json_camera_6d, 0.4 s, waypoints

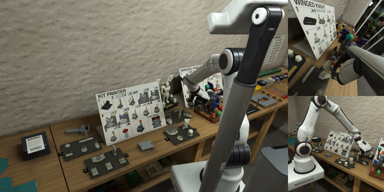R 337 69 1410, -15 77 62, 86 -21 47, 3, tips 21 49 176, 23 82 178, 9 64 89, -14 61 80, -31 59 72. Base. Camera 853, 6 -86 -51
{"arm": {"position": [0.337, 0.069, 1.410], "rotation": [-0.493, -0.603, 0.627, 0.857, -0.213, 0.469], "gripper": 0.003, "thumb": [0.021, 0.049, 0.176], "index": [0.023, 0.082, 0.178], "middle": [0.009, 0.064, 0.089], "ring": [-0.014, 0.061, 0.080], "little": [-0.031, 0.059, 0.072]}, "base": [0.000, 0.000, 0.000]}

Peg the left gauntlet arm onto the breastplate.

{"arm": {"position": [0.329, 0.018, 1.399], "rotation": [-0.503, -0.603, 0.619, 0.852, -0.226, 0.473], "gripper": 0.000, "thumb": [0.023, 0.070, 0.169], "index": [0.026, 0.059, 0.170], "middle": [0.009, 0.064, 0.089], "ring": [-0.014, 0.060, 0.079], "little": [-0.030, 0.059, 0.073]}, "base": [0.000, 0.000, 0.000]}
